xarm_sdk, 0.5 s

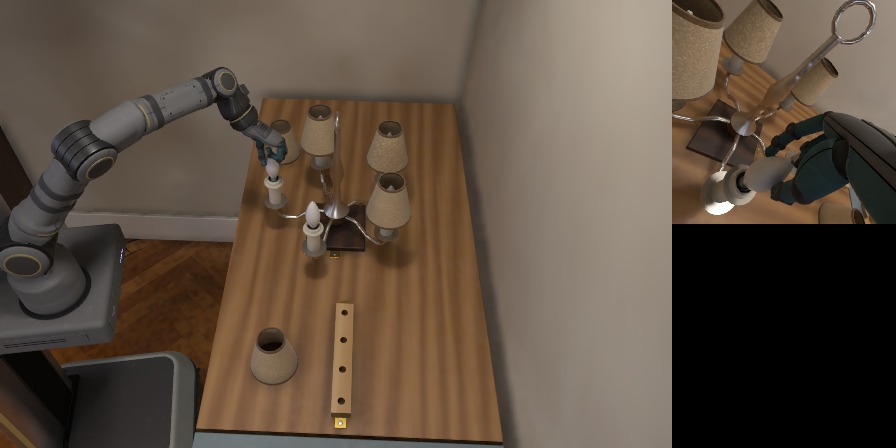R 553 205 235, -1 2 -100, 87 -49 -2, 7, tips 1 25 104, 26 51 105, 6 37 59. Base. Camera 563 -802 1165, 9 65 -76, 99 -13 1
arm.set_servo_cartesian([553.2, 204.8, 235.2, -178.7, -0.7, 60.6])
arm.set_gripper_position(74)
arm.move_thumb(0.9, 24.7, 104.2)
arm.move_index(26.4, 51.2, 105.0)
arm.move_middle(5.8, 37.4, 59.3)
base.move(0.0, 0.0, 0.0)

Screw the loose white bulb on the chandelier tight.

arm.set_gripper_position(0)
arm.move_thumb(13.6, 32.3, 102.3)
arm.move_index(18.6, 41.9, 102.1)
arm.move_middle(5.8, 37.4, 59.4)
base.move(-0.1, -0.2, 0.0)
